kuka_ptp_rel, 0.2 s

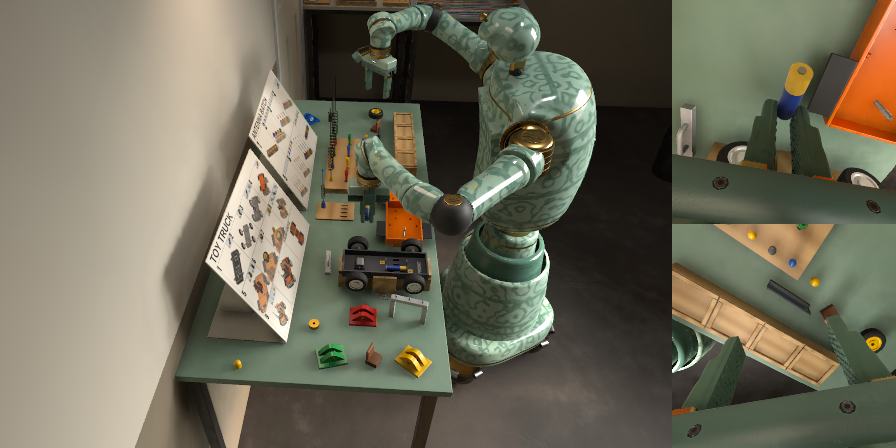R joints 123 50 -93 108 -116 121 -30, 483 -235 222, 1 0 -100, 73 -68 1, 71. L joints 99 53 -88 110 122 -111 8, 492 256 84, 1 3 -100, -100 -8 -1, 13. Torso joints 230. Base. Camera 486 1338 1017, 6 -75 -66, -100 -8 0

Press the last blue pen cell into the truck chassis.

L: PTP_REL {A1 2.96, A2 2.57, A3 -3.21, A4 -0.91, A5 6.23, A6 -1.71, A7 11.32}
L: GRIP(0.0)
